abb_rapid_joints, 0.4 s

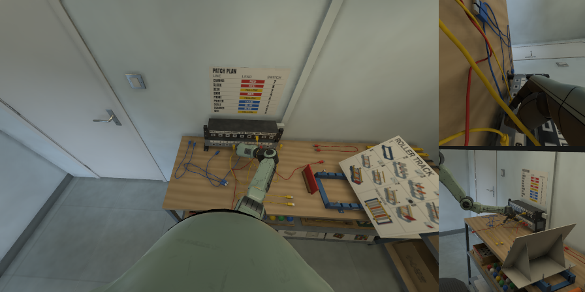R joints 27 27 59 63 -72 -142, 745 -119 73, 76 4 -65, 5 99 11, 1, tips 18 42 149, 22 71 152, 8 54 76, -13 52 67. Torso joints 764. Base. Head 2 51. Camera 106 3 888, 63 3 -78, 4 -100 0
MoveAbsJ [26.8,27.2,58.9,63.0,-71.5,-142.1], vmax, fine, tool0;
g_MoveTo 1.1;
Set_thumb [18.4,42.2,149.3];
Set_index [22.0,71.2,151.5];
Set_middle [7.9,53.7,75.6];
Set_ring [-13.4,52.2,67.5];
Set_torso [763.6];
Set_base [0.0,0.0,0.0];
Set_head [2.4,51.0];

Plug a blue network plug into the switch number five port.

MoveAbsJ [26.4,29.6,54.6,63.8,-70.8,-143.9], vmax, fine, tool0;
g_MoveTo 0.0;
Set_thumb [21.6,60.3,143.5];
Set_index [24.5,52.5,145.3];
Set_middle [7.8,54.3,75.2];
Set_ring [-13.4,52.2,67.6];
Set_base [0.1,0.0,0.0];
